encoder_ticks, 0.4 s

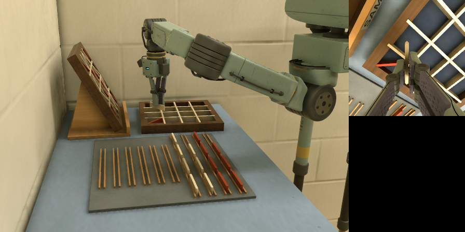R joints -7 113 84 97 66 94 -29, 579 -350 909, -1 1 -100, -89 -46 0, 5. Torso joints 560. Base. Camera 956 851 1281, -33 -89 -32, -94 34 0
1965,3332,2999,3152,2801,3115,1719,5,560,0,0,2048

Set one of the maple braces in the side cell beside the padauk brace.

2004,3319,3037,3129,2822,3086,1668,0,560,0,0,2048
